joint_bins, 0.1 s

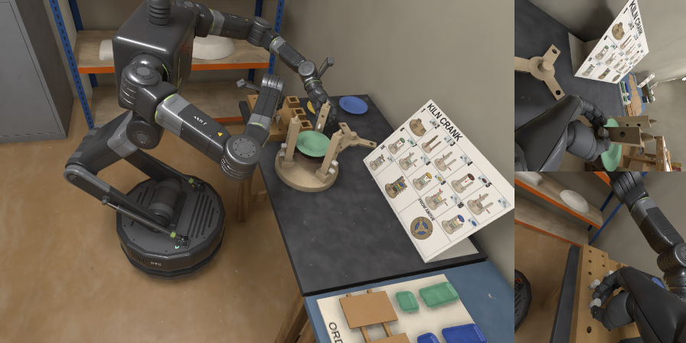R joints 81 26 -81 112 80 -60 -3, 380 51 872, 0 0 -100, 8 100 0, 9, tips 15 34 124, 24 58 126, 6 57 125, -10 40 65, -21 39 58. L joints 75 37 -80 86 128 -23 57, 574 -12 949, -18 -98 1, -85 16 50, 20, tips 15 -29 124, 24 -65 126, 6 -64 125, -10 -42 59, -22 -40 53. Torso joints 233. Base. Camera 382 -988 1669, 0 69 -73, 99 12 11

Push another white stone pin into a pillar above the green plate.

130 128 130 128 130 126 129 0 128 128 128 128 127 128 128 127 128 128 128 127 128 128 127 127 130 130 127 128 125 126 56 128 128 128 128 128 128 129 127 128 128 128 128 128 128 128 128 128 128 128
